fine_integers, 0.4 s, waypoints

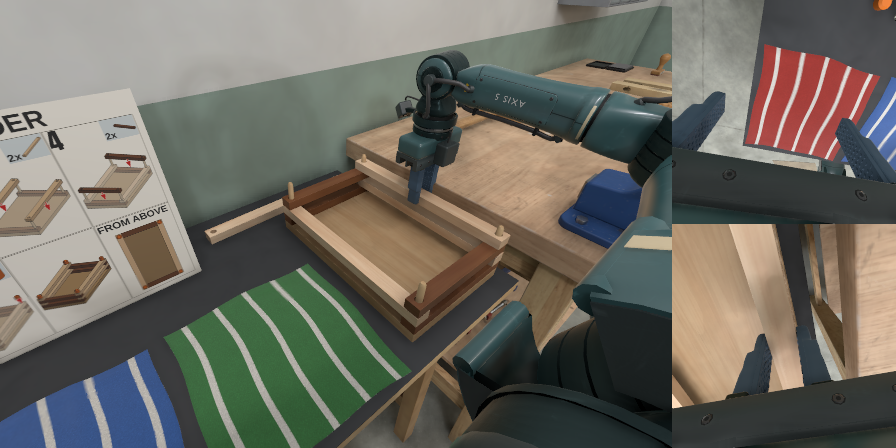R 406 -507 89, 0 0 -100, -1 -100 0, 25. L 437 465 211, 0 0 -100, 0 -100 0, 110. Base. Head -39 38. Camera 96 -54 425, 61 -50 -61, -63 -78 0
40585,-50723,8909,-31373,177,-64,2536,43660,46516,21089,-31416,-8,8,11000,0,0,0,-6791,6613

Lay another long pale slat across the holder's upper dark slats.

40588,-50717,8807,-31375,173,-65,3936,43667,46523,21077,-31417,-8,10,11000,-4,-2,0,-6789,6617
